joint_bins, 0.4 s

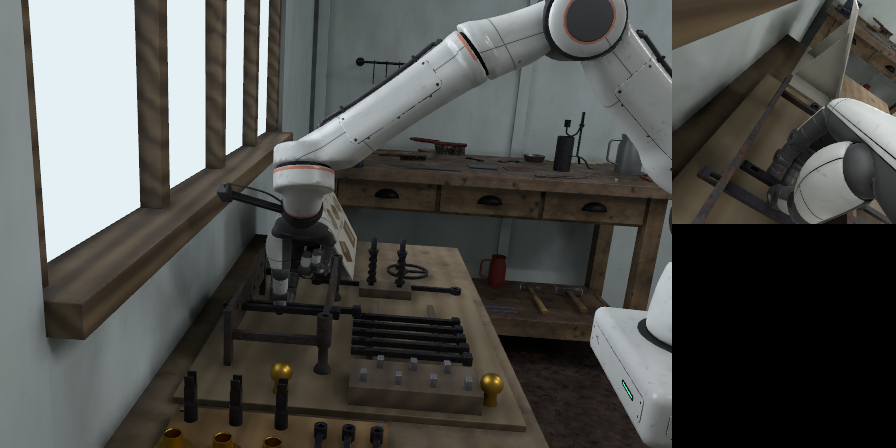R joints -6 37 90 -64 66 100, 712 -67 79, 8 2 -100, 12 -99 -1, 5, tips 21 53 176, 33 79 178, 8 78 178, -14 61 80, -31 59 72. Torso joints 511. Base. Camera 476 891 481, 15 -96 -26, -98 -16 5

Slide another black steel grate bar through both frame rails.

128 132 122 129 132 124 0 128 128 128 128 128 128 128 128 128 128 128 128 128 128 128 128 128 128 128
